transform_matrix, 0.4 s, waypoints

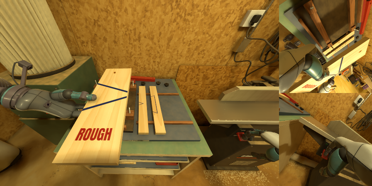R 444 -564 754, 25 -5 -97, 95 -15 26, 50, tips 21 23 154, 30 93 155, 6 93 154. L 478 153 1039, 4 -99 11, -12 10 99, 13, tips 21 -41 153, 27 -75 154, 7 -74 153. Base. Head 0 40. Camera 258 0 1259, 77 0 -64, 0 -100 0
right matrix: 0.156 0.955 0.254 0.444 0.988 -0.149 -0.046 -0.564 -0.006 0.258 -0.966 0.754; gripper: 0.050; thumb: 0.021 0.023 0.154; index: 0.030 0.093 0.155; middle: 0.006 0.093 0.154
left matrix: 0.992 -0.118 0.037 0.478 0.050 0.103 -0.993 0.153 0.114 0.988 0.108 1.039; gripper: 0.013; thumb: 0.021 -0.041 0.153; index: 0.027 -0.075 0.154; middle: 0.007 -0.074 0.153
base: 0.000 0.000 0.000
head: -0.001 0.699

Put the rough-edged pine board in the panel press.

right matrix: 0.156 0.955 0.254 0.422 0.988 -0.149 -0.046 -0.564 -0.006 0.258 -0.966 0.808
left matrix: 0.990 -0.131 0.045 0.477 0.059 0.103 -0.993 0.150 0.125 0.986 0.110 1.040; gripper: 0.001; thumb: 0.023 -0.073 0.140; index: 0.028 -0.052 0.145; middle: 0.007 -0.067 0.150
head: -0.002 0.699
